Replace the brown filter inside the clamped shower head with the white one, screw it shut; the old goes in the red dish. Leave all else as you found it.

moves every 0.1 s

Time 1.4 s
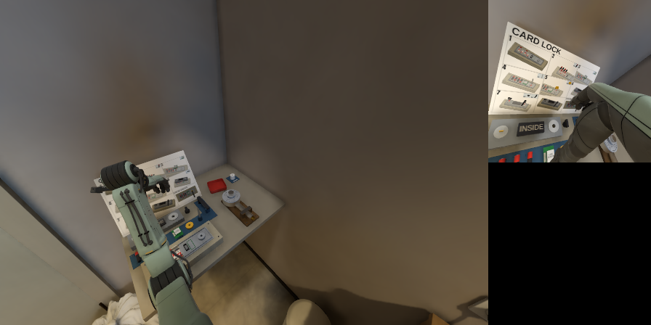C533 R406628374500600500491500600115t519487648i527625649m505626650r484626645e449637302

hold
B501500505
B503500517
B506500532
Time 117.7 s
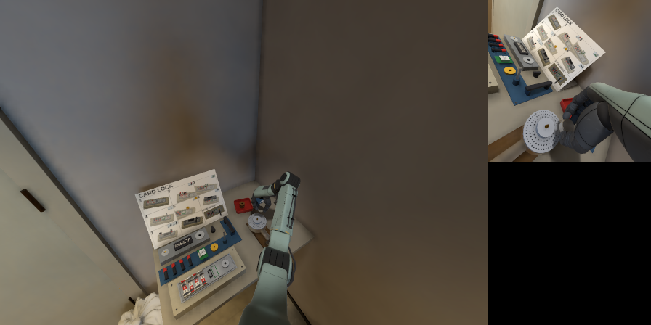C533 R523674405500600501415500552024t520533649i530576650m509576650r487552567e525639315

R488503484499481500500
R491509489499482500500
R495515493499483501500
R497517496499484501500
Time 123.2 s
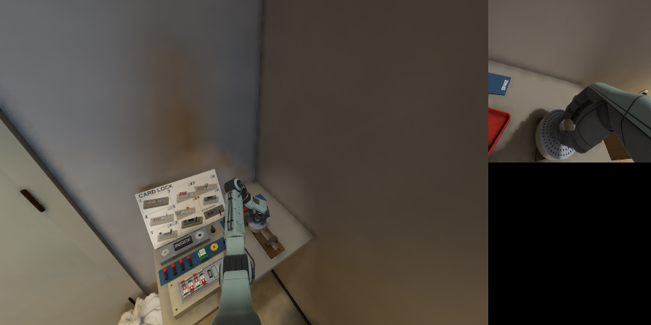C533 R520686400500600500600500495023t520534649i530575650m509576650r487552567e494645313

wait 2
Rt500507499i500497499m499496499
R499501499500499500500t500502500i500499500m500499500
R499501499500497500500t500499500i500501500m500501500
R500501499500494500500
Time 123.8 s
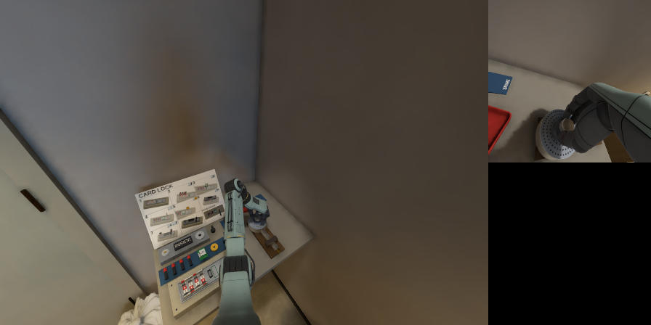C533 R519686400500600500600500498026t521533649i531577650m508578650r487552567e494646313

R500501500500482500500t500499500i500501500m500501500
R500500500500468500500t500499500i500501500m500501500
R500500499500462500500t500496500i500504500m500504500
R500500499500461501500t499494499i500508499m500507499r500498505
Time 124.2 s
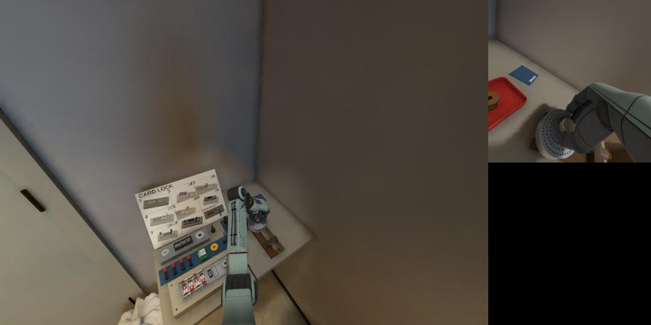C533 R519686400500600499589501545031t521530649i531580650m509580650r487552567e496654303

R500500500500461501500t499496500m500506500r500497508
R500499500501462500500t499499500i500504500m500503500r500497509
R500499500501463500500r500499507
R500500500500463501500i500499501r500499505
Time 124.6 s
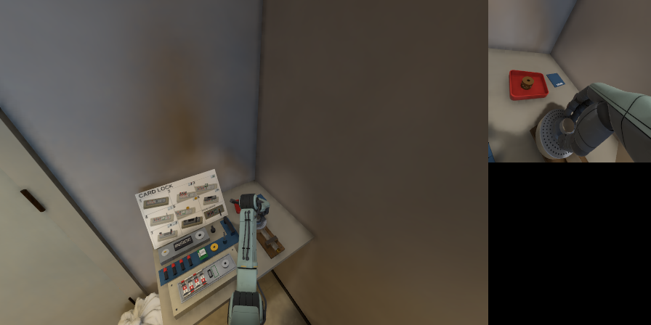C533 R519686400500600499550501587039t520527649i531585650m509585650r487549577e502660293

R501500500500464501500i500499500
R501500500501464501500
R500500500501465501500
R500500500500465501500
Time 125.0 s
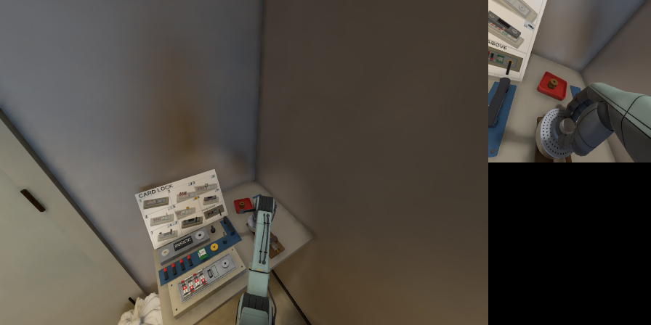C533 R519686400501600500497500600038t520528649i531584650m509585650r487548579e508661291

R501499501499465501500
R501499501500464501500
R500500500500463501500
R500500500499462501500
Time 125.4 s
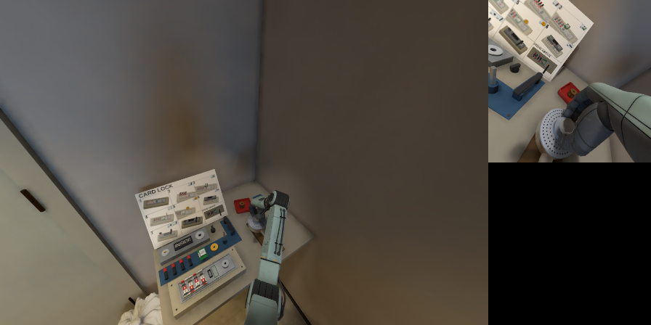C533 R519686400501600500444501583038t520528649i531584650m509585650r487548579e515656298

R501499500499461501500
R500499501499461501500
R500499501499463501500
R500498500499465501500
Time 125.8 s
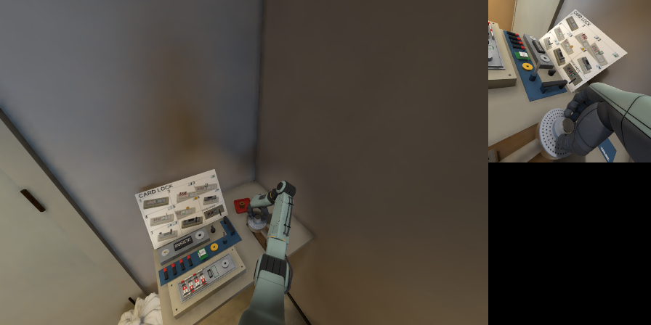C533 R520686400501600500408501538038t520528649i531584650m509585650r487548579e522644311

R500498499499470501500
R500499500500482500500
R500499500500494500500
hold
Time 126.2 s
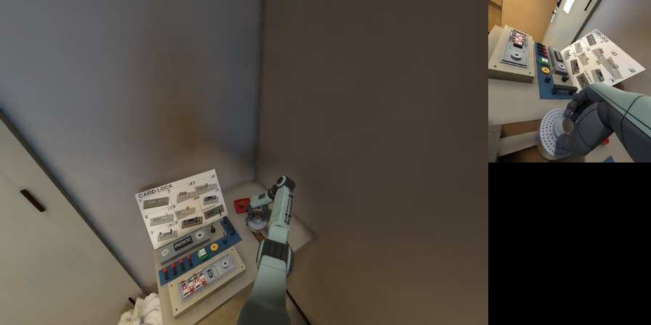C533 R520685400500600500401500516038t520528649i531584650m509585650r487548579e524634319

hold
Rt500502500i500498500m500498500
Rt500506500i500495500m500495500
Rm500495500
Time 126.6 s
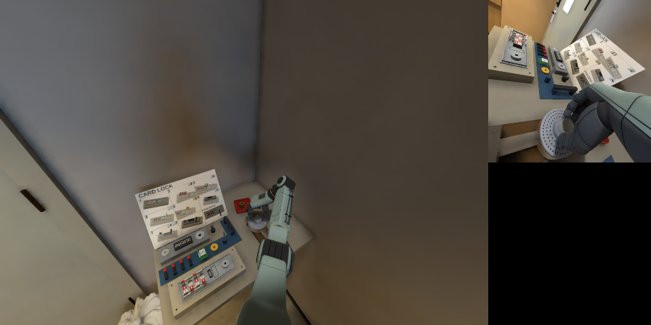C533 R520685400500600500401500517031t520531649i531581650m509582650r487548579e524634319

Rt500505500i500495500m500495500
Rt500505500i500495500m500495500
Rt500499500i500495500m500495500
Rt500502499i500499499m500499499
Rt500507498i499498499m499497498r500500499
Rt501514497i499496499m499495498r500500497
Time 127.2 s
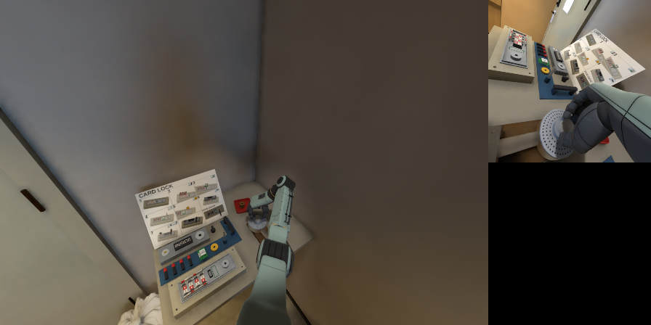C533 R520685400500600500401500517026t520533649i531577650m508578650r487548579e524634319

R500500500t501516496i499494499m499493498r500500496
R499500500500502500500t501514496
R499500500500514500500t501514496i499493498m500493497r500500497
R500500500500527500500r500500497
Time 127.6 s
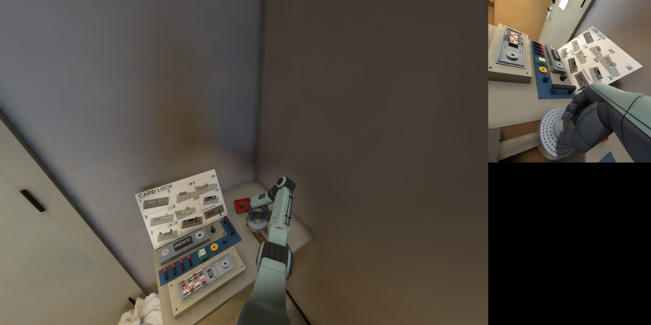C533 R520685400500600499403500526023t520535648i530576650m508577650r487548575e524638316

R500500500500534499500r500500497
R500500500500537499500m500493498r500501497
R499500500501538500500r500501497
R499500500501539500500
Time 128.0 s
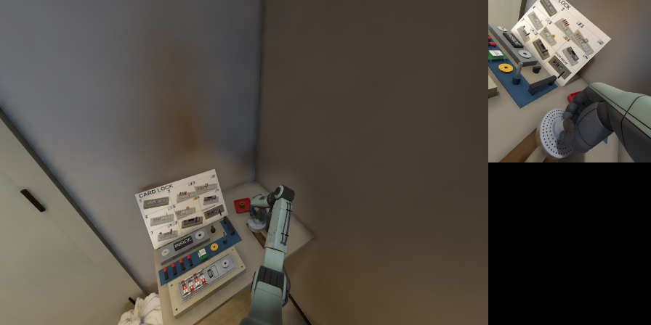C533 R520685400500600499431500573023t520535648i530576650m508577650r487549571e519652303

R500500500500539500500r500501497
R500500500500538500500
R500500500500536499500
R500500500500536499500r500502499
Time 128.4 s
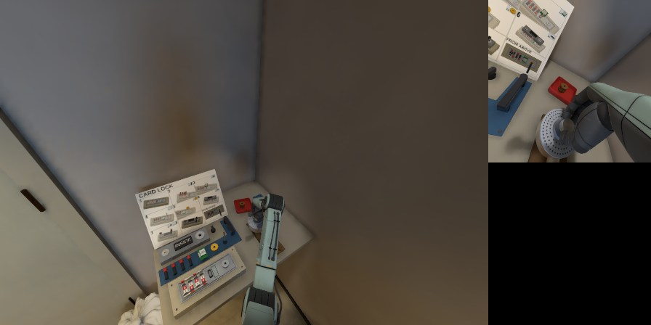C533 R520686400500600500483500599023t520535648i530576650m508577650r487550568e512660293

R500500500500536500500
R500500500500535500500
R500500500500535499500
R500500500500536499500
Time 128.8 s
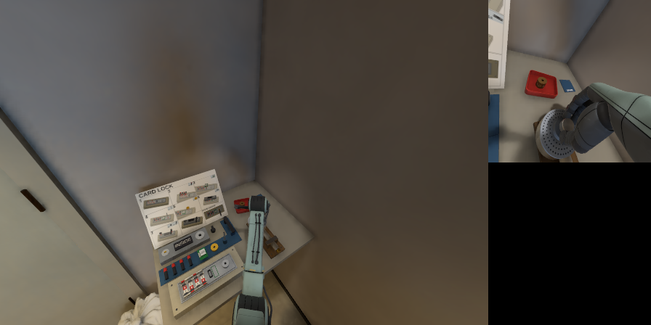C533 R519686400500600500537500593023t520535648i530576650m508577650r487552567e505661291

R500499500499536500500
R500499500499537500500
R500500500500538499500
R500499500500539499500
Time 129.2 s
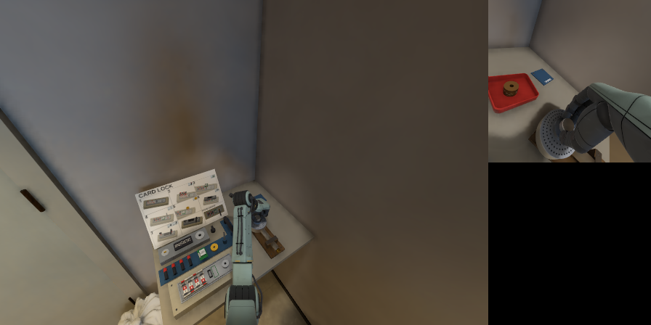C533 R519686400499600500581500558023t520535648i531576650m508577650r487552567e498658298

R500499500500539500500
R500500500499539500500
R500499500499537500500
R500499500500524500500
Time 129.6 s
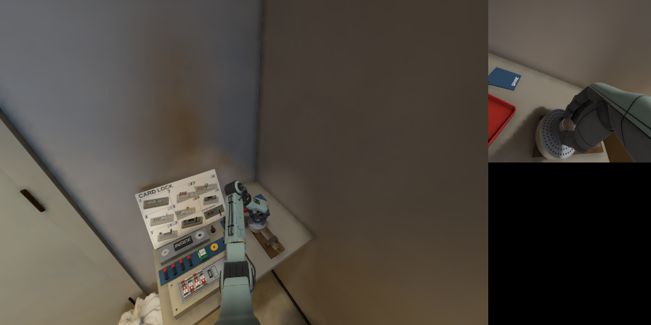C533 R519686400500600500600500503023t520535648i531576650m508577650r487552567e495647311

hold
R500499499500501500500
hold
R500499500t500511497i499495498m500495498
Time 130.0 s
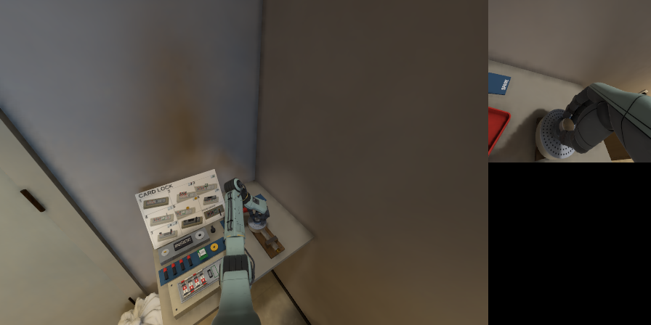C533 R519686400500600500600500495023t520535648i531576650m508577650r487552567e494645313

Rt500504499i500498499m500498499
R500499500500499500500t500499500i500501500m500501500
R500499500500498500500
R500499500500495500500t500499500i500501500m500501500
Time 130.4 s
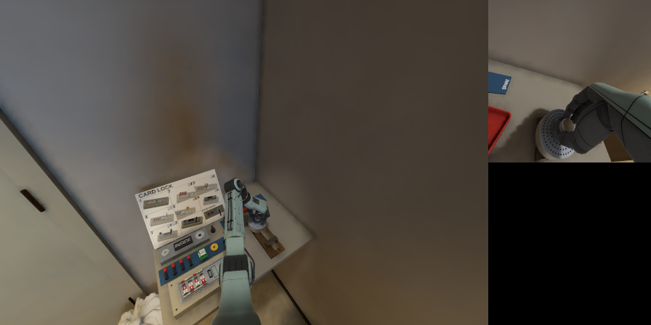C533 R519686400500600500600500496026t520533649i531578650m508579650r487552567e494645313

R500500500500483501500i500501500m500501500
R500500499500469501500t500498500i500502500m500503500
R500500498500462500500t500494500i500506500m500506500r500499503
R500500499501461500500m500505500r500497507
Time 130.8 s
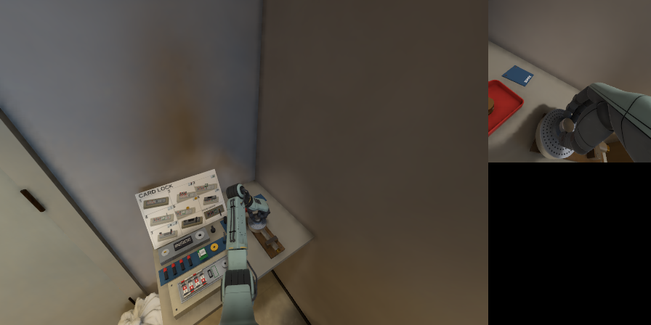C533 R519685400500600499593501536031t520531649i531580650m508582650r487552568e496654304

R501500500501461500500t500497500r500497508
R501501500500462500500r500498508
R500501500500462501500
R500500500501463501500r500500503
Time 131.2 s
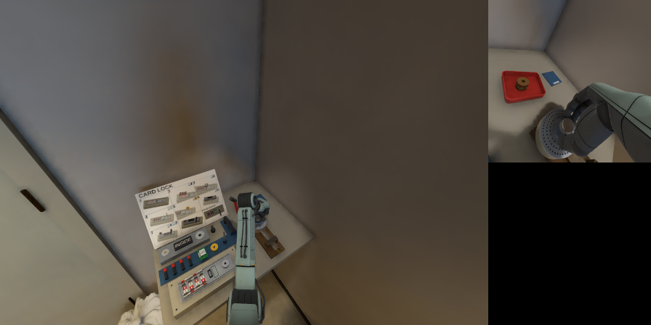C533 R519686400500600499557501582038t520528649i531584650m508585650r487548578e502660294

R500500499501464501500r500500502
R500500500500464501500
R500500500500464501500
R500500500500465501500
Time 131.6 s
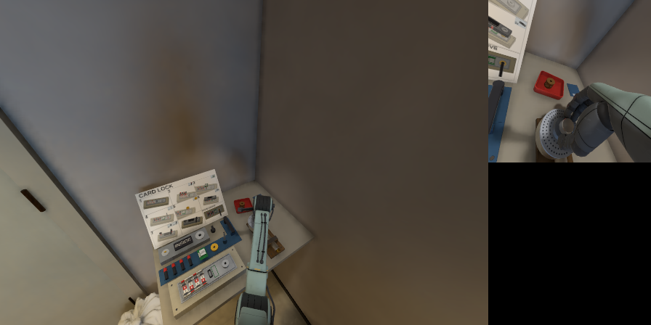C533 R519685400501600499505501600038t520528649i531584650m508585650r487548580e508661292

R500501500500465501500
R500500501500464501500
R501500500500463501500
R501500500499462501500
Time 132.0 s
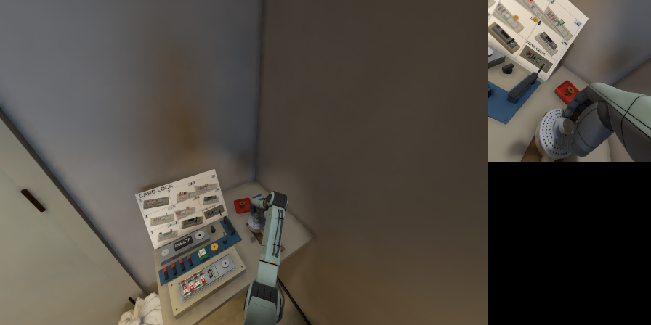C533 R520685400501600500452500587038t520528649i531584650m508585650r487548580e515656298

R500500500499462501500
R500499500499461501500
R500499500499462501500
R500499500499465501500
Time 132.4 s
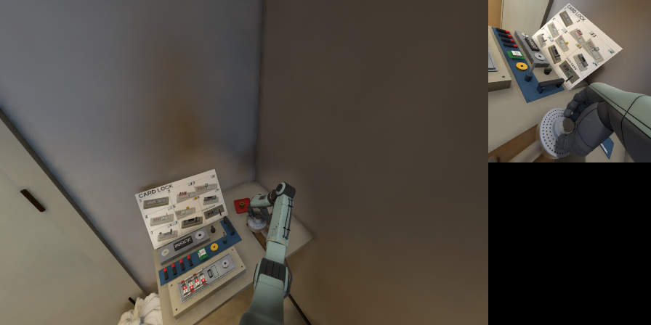C533 R520686400501600500411501546038t520528649i531584650m508585650r487548580e522644311

R500499500499469501500
R499499500500480501500
hold
hold
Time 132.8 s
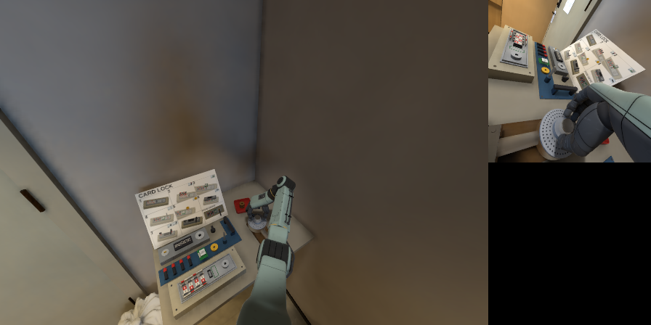C533 R520686400500600500401500516038t520528649i531584650m508585650r487548580e524634319

hold
Rt500501500i500499500m500498500
Rt500505500i500496500m500495500
Rm500495500
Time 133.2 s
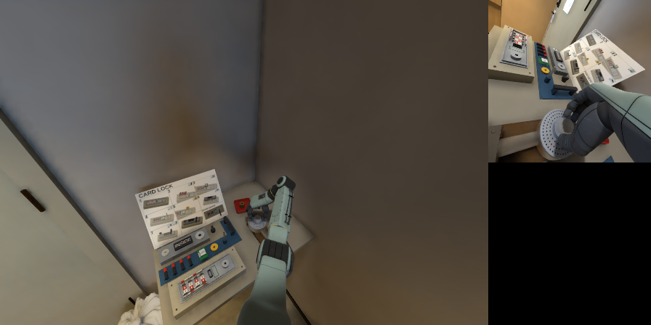C533 R519685400500600500401500517035t520529649i531583650m508583650r487548580e524635319

Ri500496500m500495500
Rt500504500i500496500m500495500
Rt500499500i500496500m500495500
R500500500i500495500m500499500
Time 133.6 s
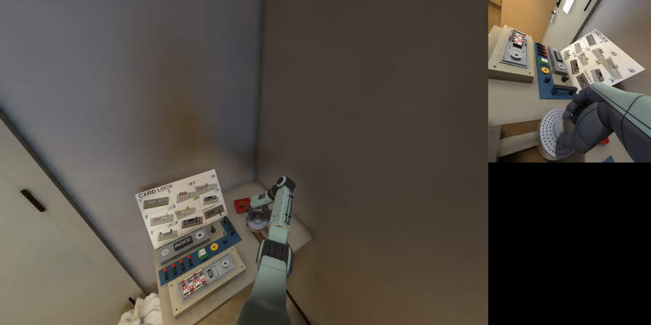C533 R519685400500600500401500517027t520531649i531577650m508578651r487548580e524635319

Ri500495500
Rt500501500i499500500m500498499
Rt500507499i499498499m500495499r500500499
Rt501512498i499496499m500493498r500500496
Rt501510498
R500500500500501499500i500496499r500500496
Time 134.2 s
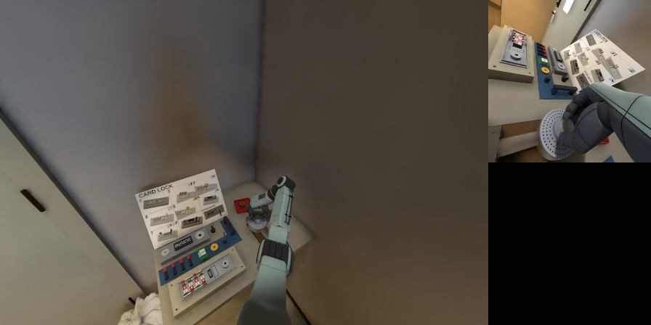C533 R520685400500600500401500517024t520533649i531576650m509577650r487548576e524635319

R500500500500513499500t500509498r500500497
R501500500500526500500r500500497
R501500500500533500500r500500497
R500500500500537500500t501511497i499495498m499493497r500501497
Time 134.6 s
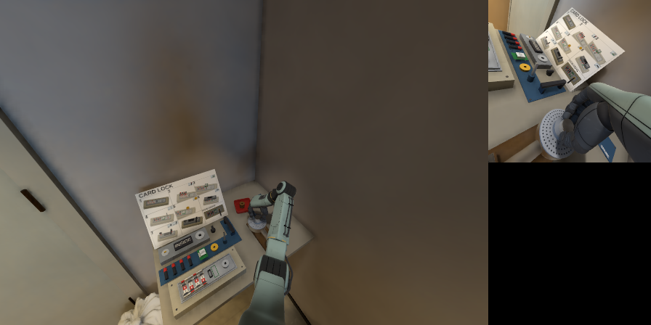C533 R520685400500600499416501554024t519533649i531576650m509577650r487548572e522644311

R500500500500539500500t501512497i499494498m499492497r500501497
R500500499500539500500t501513497r500501497
R500500499501538499500r500501497
R500500500500538499500r500501498
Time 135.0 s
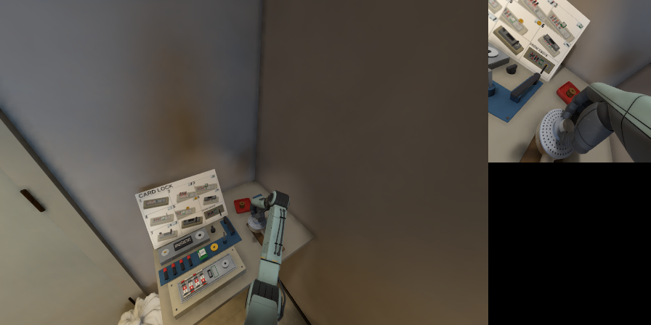C533 R520686400500600499461500592023t519534648i531575650m508577650r487550568e515656298

R500500500500537500500
R500500500500536499500t502512497r500502499
R500500499500535499500
R500500500500535499500
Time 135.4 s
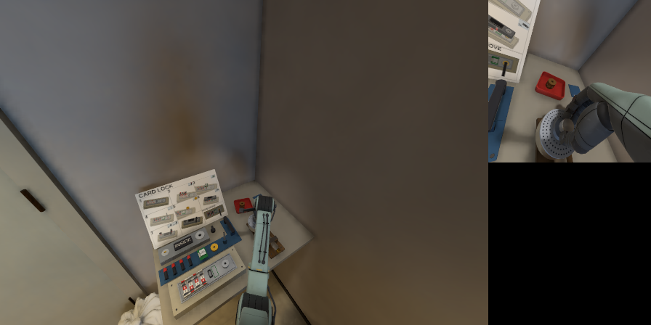C533 R520686400500600500515500599023t520534648i531575650m508576650r487552567e508661291

R500500500500536500500
R500500500500536500500
R500500500500536499500
R499499500499538499500
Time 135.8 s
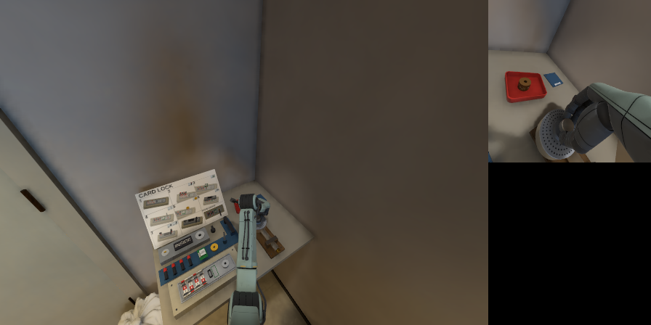C533 R520686400499600500566500576023t520534648i531575650m508576650r487552567e502660293

R499499500499539500500
R500500500500539500500
R500499500500538499500
R499499500499538500500
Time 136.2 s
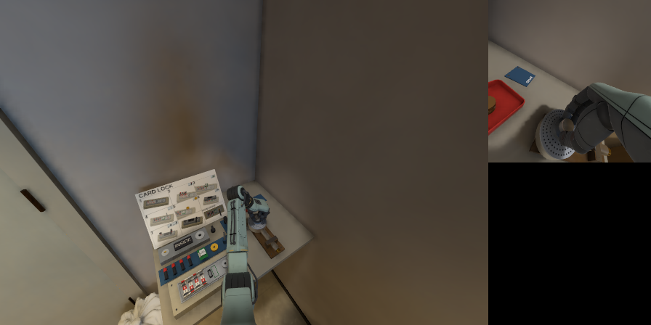C533 R520686400500600501597500525023t520534648i531575650m508576650r487552567e496654303

R500499500499537500500
R500499500499524500500
R499499500500509500500
Rt502510498i499496499m500494498
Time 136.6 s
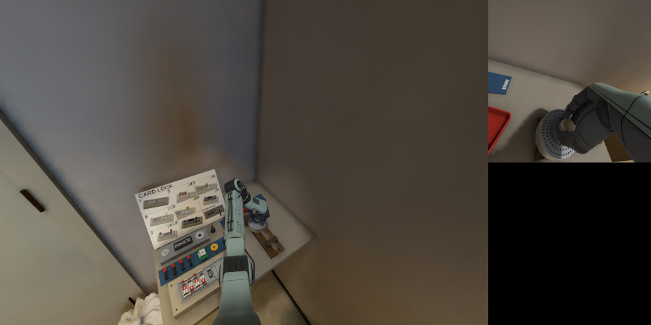C533 R519686400500600501600500496023t520534648i531575650m508576650r487552567e494646312

Rt501508498
R500499500t501507498i499497499m500495498
Rt500503499i500499499m500498499
R500499500500499500500t500501500i500500499m500500499
R500499500500498500500t500499500i500501500m500501500
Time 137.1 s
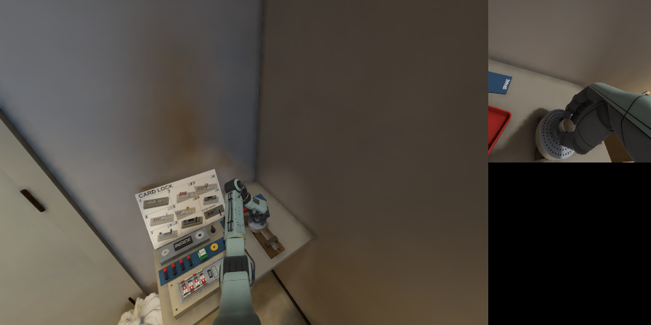C533 R519686400500600500600500497026t520532648i531577649m508577650r487552567e494646313

R500499500500495500500
R500500500500483500500t500499500i500501500m500501500
R500500500500469500500t500498500i500502500m500502500
R500500499500463500500t500494500i500506500m500507499r500499503
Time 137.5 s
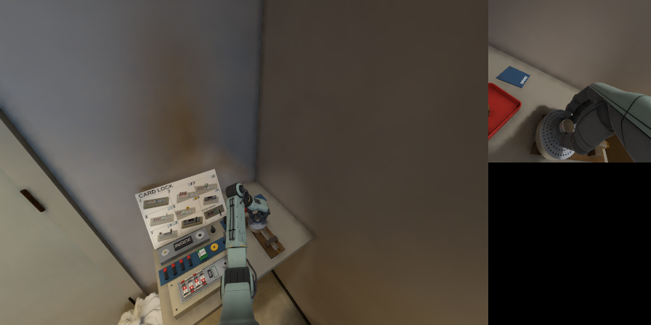C533 R520686400500600500595500530029t519531648i531579649m508579650r487552567e496651306

R500500499500462500500t500495500r500498506
R500501499500462500500t500498500m500504500r500499506
R500501500500461501500i499502500r500499507
R500501500500462501500r500499506
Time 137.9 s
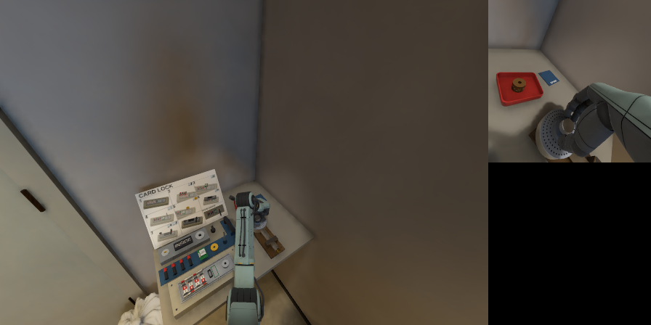C533 R519686400500600499562501578038t519527648i531584650m508585650r487550575e500659295

R500500499501463501500r500498505
R500500499501464501500r500499503
R501500500500465501500
R501501500500465501500
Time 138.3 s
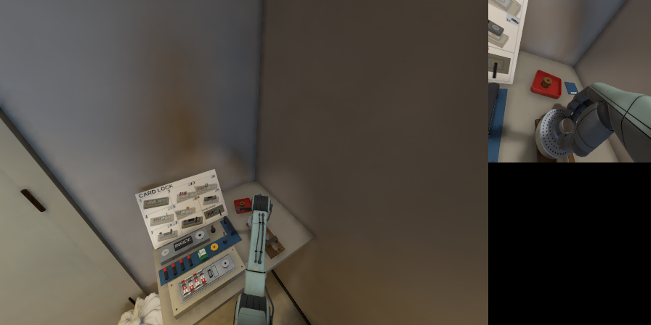C533 R520686400501600499512501599038t519527649i530584650m508585650r487549579e507661292

R500501501500465501500
R500500500500465501500
R500499500500464501500
R500500500499463501500
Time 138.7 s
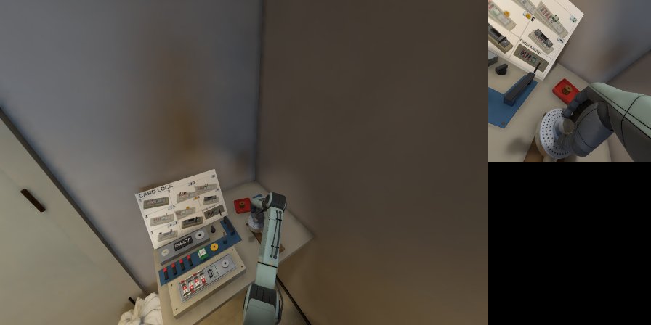C533 R520686400501600500458501591038t519527649i530584650m508585650r487549579e514658296

R501500500499462501500
R501500500499462501500
R500500500499462501500
R500500500499463501500
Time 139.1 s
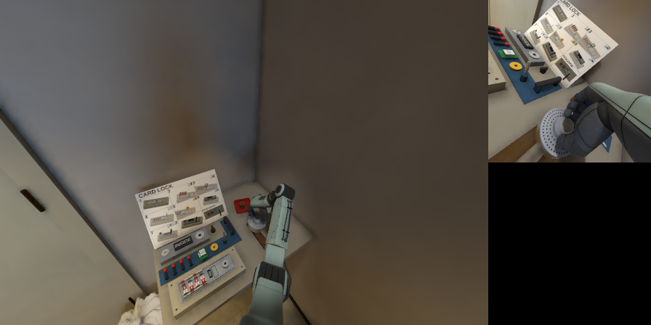C533 R520686400501600500415501552038t519527649i530584650m508585650r487549579e521648307

R500499500500465501500
R500499500500469501500
R500499500499481500500
R499499500500493500500
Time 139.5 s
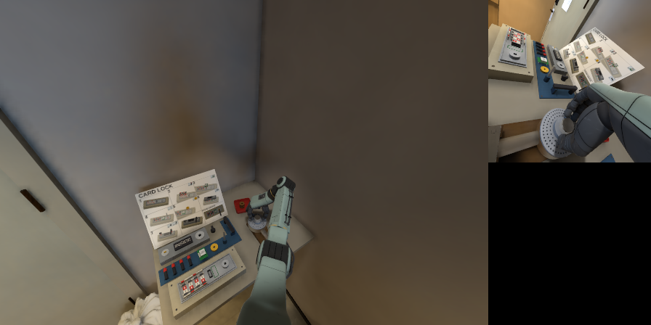C533 R520686400500600500402500517038t519527649i530584650m508585650r487549579e524635318

hold
hold
Rt500501500m500498500
Rt500505500i500497500m500495500
